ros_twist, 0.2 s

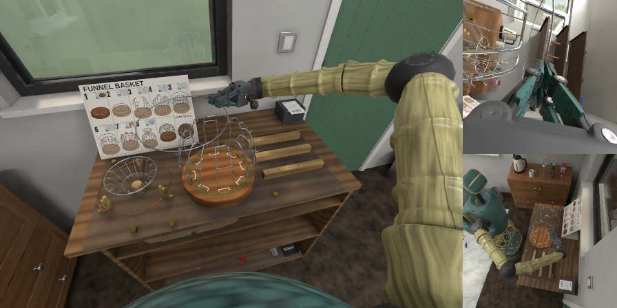R 720 -60 1129, -61 77 16, 10 -13 99, 2. Base. Head -9 44. Camera 131 -14 1458, 71 -11 -70, -16 -99 0

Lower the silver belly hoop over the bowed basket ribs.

twist: {linear: {x: -0.042, y: -0.217, z: -0.002}, angular: {x: 0.00, y: 0.00, z: 0.00}}
gripper: {position: 0.000}
cmd_vel: {linear: {x: 0.000, y: 0.000}, angular: {z: 0.00}}
head: {pan: 0.00, tilt: 0.00}
